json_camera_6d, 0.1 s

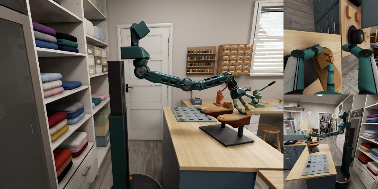R 693 94 945, 33 84 -42, -55 -19 -81, 63, tips 0 -35 152, 38 22 152, -35 20 153. Base. Camera 1433, -2 -98 -21
{"arm": {"position": [0.693, 0.094, 0.945], "rotation": [0.763, -0.505, -0.403, -0.553, -0.187, -0.812], "gripper": 0.063, "thumb": [0.000, -0.035, 0.152], "index": [0.038, 0.022, 0.152], "middle": [-0.035, 0.020, 0.153]}, "base": [0.000, 0.000, 0.000]}

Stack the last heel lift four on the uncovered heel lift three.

{"arm": {"position": [0.693, 0.094, 0.944], "rotation": [0.763, -0.505, -0.404, -0.553, -0.187, -0.812], "gripper": 0.072, "thumb": [0.000, -0.051, 0.152], "index": [0.033, 0.019, 0.152], "middle": [-0.042, 0.024, 0.153]}, "base": [0.000, 0.000, 0.000]}
